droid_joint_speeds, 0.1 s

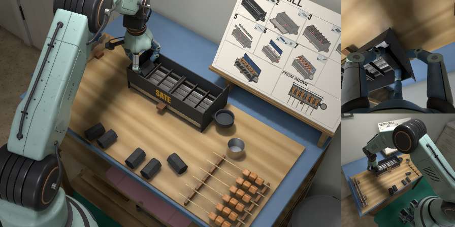R joints -16 46 81 -4 42 -9, 562 168 94, 5 1 -100, 88 46 5, 58, tips 0 -41 146, 25 14 143, -36 21 146. Torso joints 281. Base. Camera -260 -525 1242, 49 34 -80, 58 -82 0

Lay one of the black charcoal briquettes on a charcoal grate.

[-0.01, -0.12, 0.00, 0.00, 0.12, 0.00, 0.52, 0.000, -0.043, 0.000, 0.078, 0.050, 0.021, -0.046, 0.032, 0.000, 0.000, 0.000, 0.000, 0.00]
